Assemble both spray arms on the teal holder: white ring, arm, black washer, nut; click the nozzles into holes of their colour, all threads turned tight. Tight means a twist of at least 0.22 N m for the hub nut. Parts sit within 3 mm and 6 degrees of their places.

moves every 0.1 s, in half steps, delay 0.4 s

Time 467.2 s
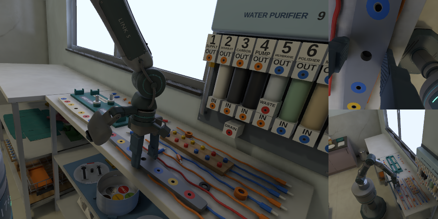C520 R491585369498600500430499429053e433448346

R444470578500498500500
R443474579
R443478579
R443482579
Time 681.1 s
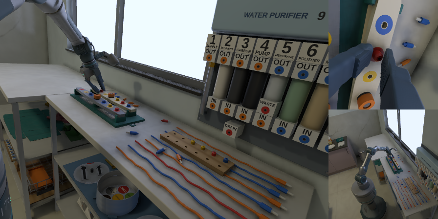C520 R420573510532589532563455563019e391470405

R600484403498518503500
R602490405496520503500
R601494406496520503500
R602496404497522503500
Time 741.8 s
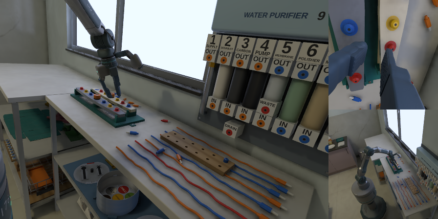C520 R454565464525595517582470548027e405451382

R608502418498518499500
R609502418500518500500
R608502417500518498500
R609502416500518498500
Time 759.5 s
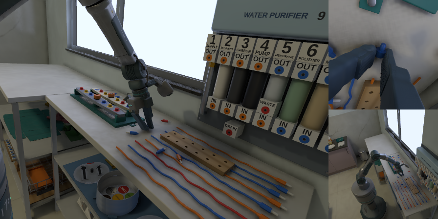C520 R495587434534594507563472572014e429460378

R502496501500500500507
R502480501
R498472496502500504500
R497470498513500517500
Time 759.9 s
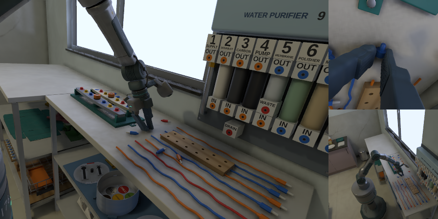C520 R495587434534594507563472572014e429460379

R494484498524500532505
R493492500532500541500
R493494502536500542500
R491492505541500545500
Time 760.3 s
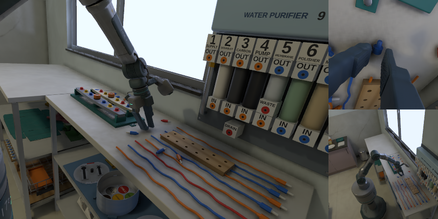C520 R495584435532594508564472572021e429458376

R488490506548502552500
R489486507554502554500
R492484507559504555500
R493482505558504549500
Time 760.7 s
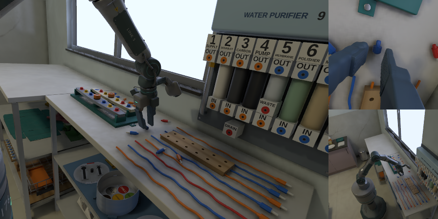C520 R494582435509596526570476567026e434458371

R496482502550504539500
R497486500537504528500
hold
R498496499506502505500
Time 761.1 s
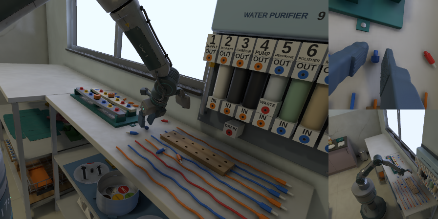C520 R492580437474574562581482556026e451468362

hold
hold
hold
hold
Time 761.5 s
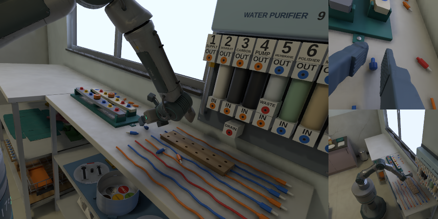C520 R492578437465555576584484551026e456473360

R497498500
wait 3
R500502503500494500494
R501506506501488498500
R499510504501490498500
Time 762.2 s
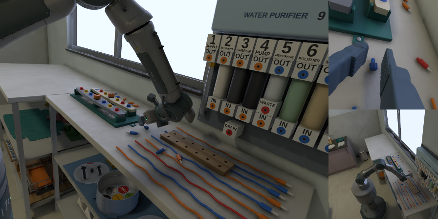C520 R492578437465554576585484551026e457473360

R497510500
R496514499
R498518499
R498520499
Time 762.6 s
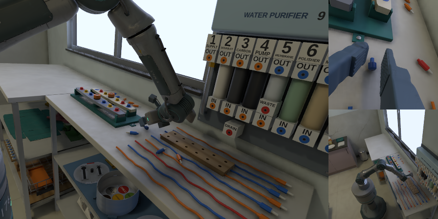C520 R493579438461554574582483555020e458475361

R498518499
R498510499500500500500
hold
R500502500500500500490
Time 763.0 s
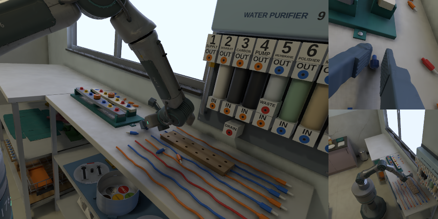C520 R492583438461554574582483555020e460478362

hold
hold
hold
hold
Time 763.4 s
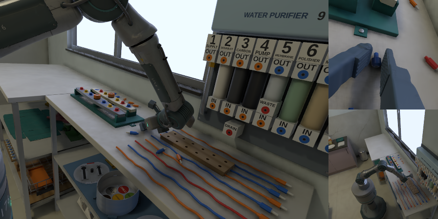C520 R492584438460554574582484555020e460479362

hold
R499502502498500499495
hold
hold
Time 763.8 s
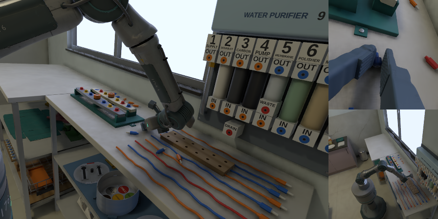C520 R492585438460554574582484555013e460480362

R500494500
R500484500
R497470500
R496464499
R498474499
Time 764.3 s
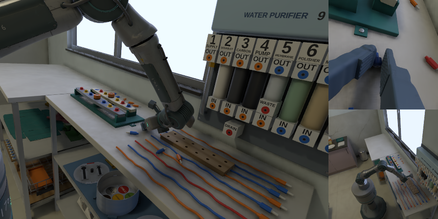C520 R492585438460554574581484556013e460480362

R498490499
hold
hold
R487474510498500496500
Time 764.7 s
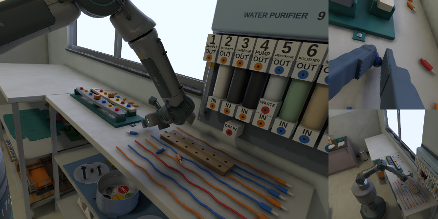C520 R492580438461555574582483555014e458476361

R472454524495500493504
R454448543488500490500
R444458555485500487500
R438468563484498484500
